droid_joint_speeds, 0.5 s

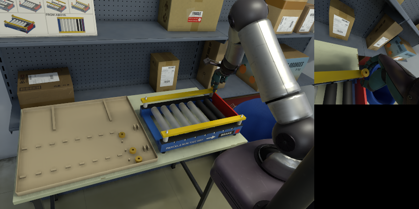R joints -8 50 -37 96 74 15 -46, 606 -194 126, -1 1 -100, 84 -54 -2, 34, tips 14 23 124, 24 72 126, 6 72 126, -10 41 60, -22 40 55. Torso joints 665. Base. Camera -156 539 710, 71 -38 -59, -39 -91 13

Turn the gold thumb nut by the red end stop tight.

[0.59, 0.12, 0.32, -0.40, -0.30, 1.04, -1.35, 0.64, 0.000, 0.000, 0.000, 0.000, 0.000, 0.000, 0.000, 0.000, 0.000, 0.000, -0.003, 0.012, 0.002, -0.002, 0.009, 0.000, 0.000, 0.000, 0.000]
